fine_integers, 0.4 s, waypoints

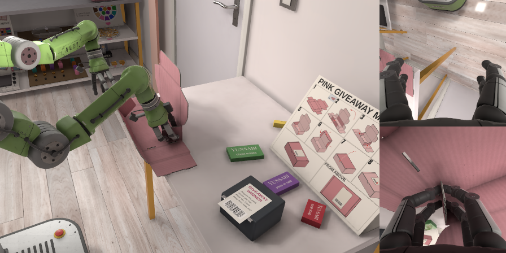R 575 -79 763, 41 -6 -91, 44 89 14, 0, tips 18 -8 143, 18 5 144, -18 6 146, -18 -6 146. L 470 337 744, 6 -38 -92, -14 91 -39, 126, tips 18 83 141, 18 -83 142, -18 -83 142, -18 83 141. Base. Camera 203 -890 1434, 39 72 -58, 88 -47 2
57530,-7895,76287,6528,26406,551,0,1796,-772,14299,1842,468,14435,-1842,618,14613,-1842,-622,14552,46980,33738,74353,-2371,30376,-6084,12610,1815,8283,14103,1842,-8290,14170,-1842,-8285,14197,-1842,8263,14140,0,0,0

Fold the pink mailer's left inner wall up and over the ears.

57316,-7843,74027,6556,26540,516,0,1833,1024,13459,1842,-2211,12763,-1842,-2481,12642,-1842,2356,12700,46681,34655,72857,-3672,30014,-6330,12610,1815,8283,14100,1842,-8324,14153,-1842,-8318,14180,-1842,8270,14132,-13,11,-1
